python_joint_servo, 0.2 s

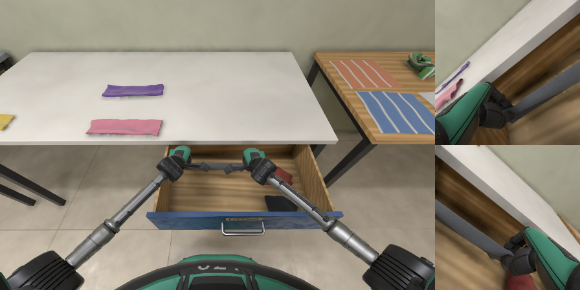R joints 15 25 -43 90 -8 -50 53, 492 -119 718, 13 0 -99, 99 0 13, 0, tips 17 42 122, 22 56 126, 5 52 125, -13 47 122, -28 49 109. L joints 12 20 -36 88 -9 -48 46, 503 125 717, 14 0 -99, -99 0 -14, 0, tips 17 -38 125, 22 -53 126, 3 -49 126, -12 -47 122, -28 -49 109. Torso joints 310. Base. Head 0 49. Camera 104 0 1359, 61 0 -79, 0 -100 0
right.servo_j([0.264, 0.429, -0.747, 1.566, -0.142, -0.877, 0.922])
right.gripper.move(0.000)
right.move_thumb(0.017, 0.042, 0.122)
right.move_index(0.022, 0.056, 0.126)
right.move_middle(0.005, 0.052, 0.125)
right.move_ring(-0.013, 0.047, 0.122)
right.move_little(-0.028, 0.049, 0.109)
left.servo_j([0.216, 0.349, -0.625, 1.531, -0.163, -0.836, 0.808])
left.gripper.move(0.000)
left.move_thumb(0.017, -0.038, 0.125)
left.move_index(0.022, -0.053, 0.126)
left.move_middle(0.003, -0.049, 0.126)
left.move_ring(-0.012, -0.047, 0.122)
left.move_little(-0.028, -0.049, 0.109)
torso.move(0.310)
base.move(0.000, 0.000, 0.000)
head.move(0.001, 0.850)

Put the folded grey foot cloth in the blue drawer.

right.servo_j([0.261, 0.417, -0.747, 1.532, -0.158, -0.849, 0.931])
right.move_thumb(0.020, 0.073, 0.104)
right.move_index(0.019, 0.033, 0.115)
right.move_middle(0.005, 0.041, 0.119)
left.servo_j([0.214, 0.339, -0.626, 1.500, -0.181, -0.809, 0.819])
left.move_thumb(0.021, -0.080, 0.102)
left.move_index(0.019, -0.028, 0.115)
left.move_middle(0.005, -0.036, 0.119)
